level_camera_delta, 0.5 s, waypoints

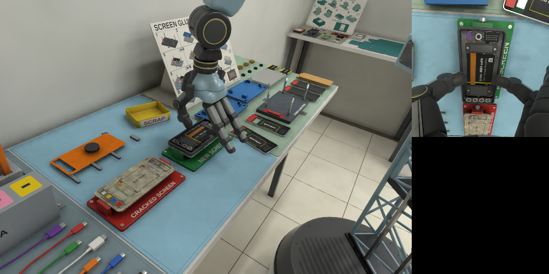R 22 426 665, 0 100 0, 82 0 -57, 51, tips 0 -39 165, 30 124 158, 0 35 163, -30 120 161. Camera 1285, 5 56 83, 100 -10 0

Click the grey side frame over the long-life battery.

R500505500500500500505t500498499i500501500m500503503r500503497
